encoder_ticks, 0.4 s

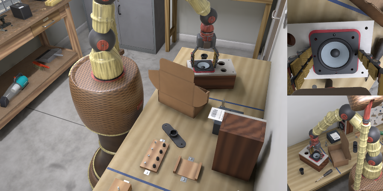R joints -34 12 33 98 0 37 102, 465 288 120, 0 -1 -100, -93 -37 0, 103. Torso joints 286. Base. Camera 692 -876 935, -35 66 -66, 91 41 -7
1666,2186,2419,3164,2043,2469,3208,103,286,0,0,2048

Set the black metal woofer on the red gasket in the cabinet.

1666,2189,2419,3162,2042,2471,3209,118,286,0,0,2048
